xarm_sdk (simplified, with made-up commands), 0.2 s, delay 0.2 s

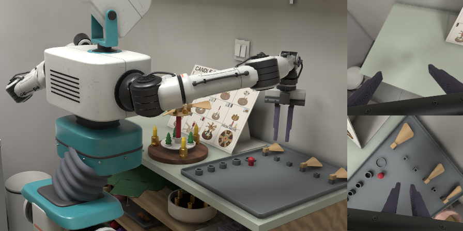R 576 -294 119, -5 -2 -100, 53 -85 -1, 26. L 371 474 159, 47 17 -87, 34 -94 0, 128. Base. Camera -684 -1168 618, 64 72 -28, 75 -66 2
right.set_servo_cartesian([576.2, -293.9, 119.1, -179.7, 3.0, 31.9])
right.set_gripper_position(175)
left.set_servo_cartesian([370.9, 474.4, 159.0, 179.8, -30.1, 20.0])
left.set_gripper_position(850)
base.move(0.0, 0.0, 0.0)

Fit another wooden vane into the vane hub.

right.set_servo_cartesian([614.6, -353.7, 82.5, -180.0, 2.3, -1.8])
left.set_servo_cartesian([371.0, 474.4, 158.6, 179.9, -30.0, 20.0])
base.move(-0.1, 0.0, 0.0)
